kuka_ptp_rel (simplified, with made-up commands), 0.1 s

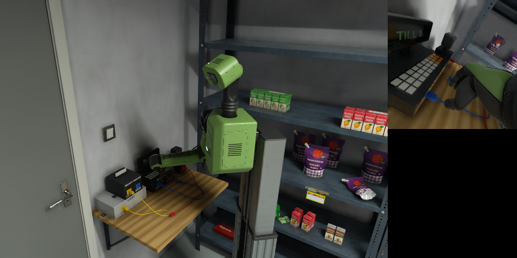R joints -8 36 97 -114 132, 287 -482 103, 2 -16 -99, -68 -73 10, 35, tips 15 22 125, 21 72 125, 4 72 125, -12 72 122. Torso joints 871. Base. Camera 372 1061 1057, -15 -91 -38, -99 16 1

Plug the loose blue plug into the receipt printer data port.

PTP_REL {A1 -0.15, A2 -0.02, A3 0.28, A4 0.12, A5 -0.01}
GRIP(35.2)
